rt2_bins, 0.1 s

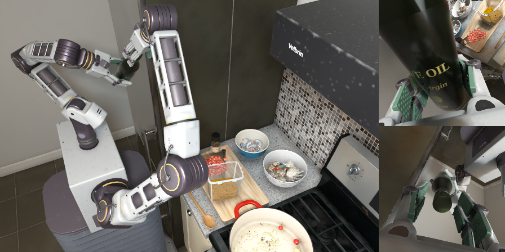R 257 15 668, -15 67 -73, -97 -26 -3, 60. L 230 154 514, 78 1 -62, -44 -70 -56, 60. Camera 49 -896 1192, 28 68 -68, 91 -41 -3

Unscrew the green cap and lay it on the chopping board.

0 128 128 128 128 128 128 209 128 128 128 128 128 128 139
